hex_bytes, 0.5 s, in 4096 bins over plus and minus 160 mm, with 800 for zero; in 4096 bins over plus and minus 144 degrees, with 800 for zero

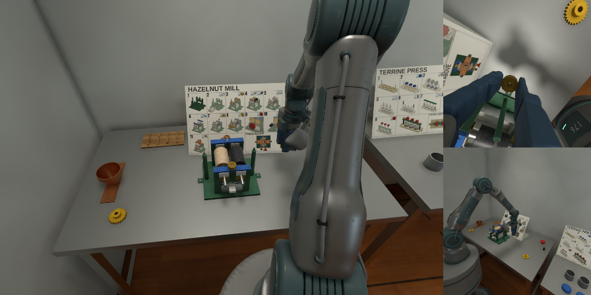R 228 582 638, 0 100 -1, 27 -1 -96, 28. Base. Camera 713, -1 67 74, 100 2 0

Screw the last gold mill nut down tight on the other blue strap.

2EC55465F7FA8025DBFFF800800800
